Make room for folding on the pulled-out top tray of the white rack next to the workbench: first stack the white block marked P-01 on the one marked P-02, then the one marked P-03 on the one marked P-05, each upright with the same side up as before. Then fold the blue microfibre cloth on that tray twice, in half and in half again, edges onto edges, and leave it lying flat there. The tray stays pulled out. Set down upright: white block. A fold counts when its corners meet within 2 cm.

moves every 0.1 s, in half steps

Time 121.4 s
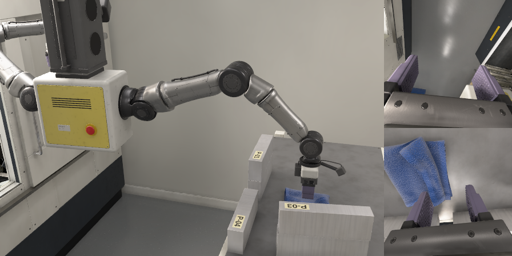C521 R592680549500600500473500404061e532585571 L340603722500600500597500475094e272561676

R506398513500500500537e471438504
R504400515
R504416513
R505436509
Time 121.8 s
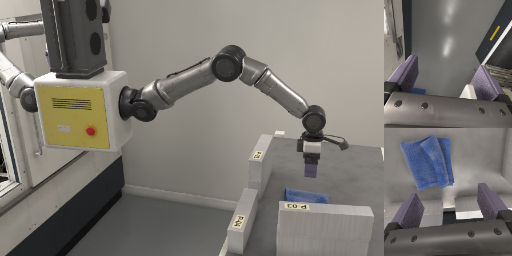C521 R593660552500600500473500404094e527573573 L340603722500600500597500475094e273562676

R501468506
R500490502
hold
hold
hold
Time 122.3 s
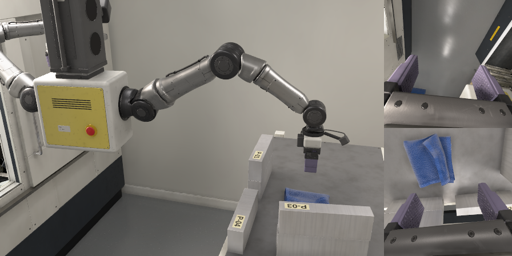C521 R593657552500600500473500404094e525570573 L340603722500600500597500475094e273562676

hold
hold
R500500498
hold
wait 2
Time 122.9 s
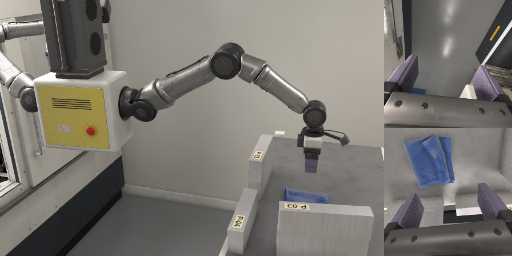C521 R593657552500600500473500404094e526571573 L340603722500600500597500475094e273562676

R495516511489500505462
R491534523477500507500
R486546532471498508500
R485548536466498510500
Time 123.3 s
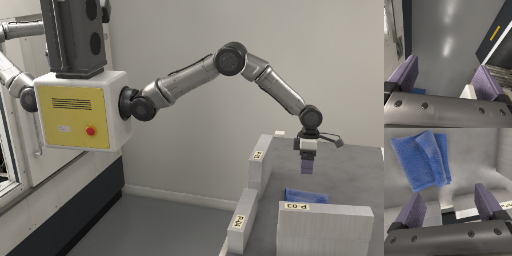C521 R591665557495598483474482405080e529571582 L340603722500600500597500475094e273562676

R485550538464498510500
R483552538464498510500
R483550538464498512500
R483550538464500512500
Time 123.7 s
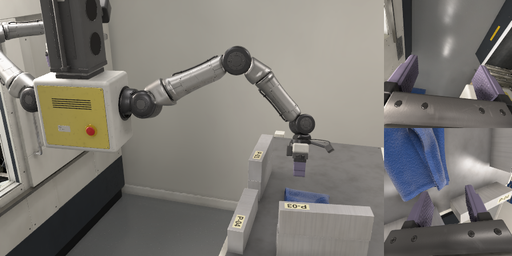C521 R588676566488589456478455414056e536576601 L340603722500600500597500475094e273562676

R483552536464500510500
R484554530466498510500
R484552512477498507500
R485550490488498502500
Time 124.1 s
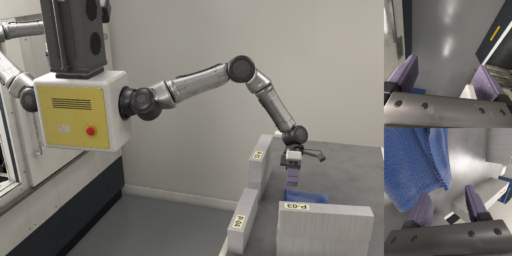C521 R584688570484577438481436425056e541588615 L340603722500600500597500475094e273562676

R488544480
R491538479
R493528475500500500500
R493520473
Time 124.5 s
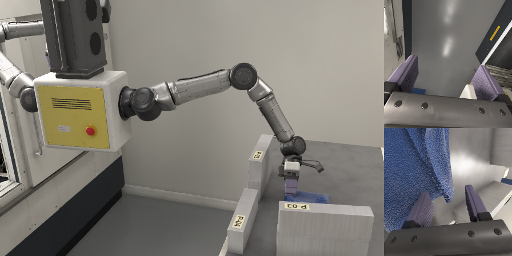C521 R582695565484576437481436426056e543595613 L340603722500600500597500475094e273562676

R493512473
R497504473
R507500479
R516498482
